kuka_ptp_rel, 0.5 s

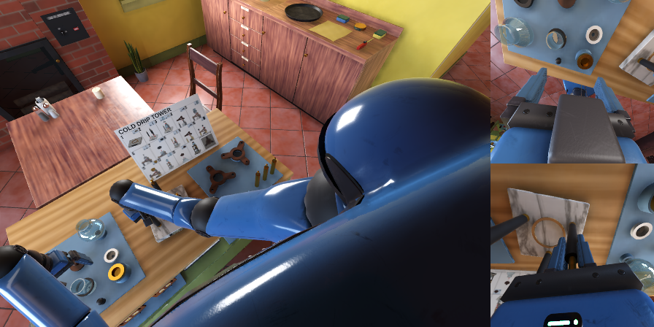R joints -30 35 48 0 -83 18, 553 57 138, 0 0 -100, -21 98 0, 21. L joints 14 12 99 0 -111 -4, 490 318 222, 0 0 -100, 17 -99 0, 94. Torso joints 831. Base. Head -40 56. Camera 84 -45 964, 42 -35 -83, -64 -77 0

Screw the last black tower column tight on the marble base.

R: PTP_REL {A1 0.03, A2 -0.31, A3 0.51, A4 0.24, A5 0.22, A6 60.01}
R: GRIP(0.1)
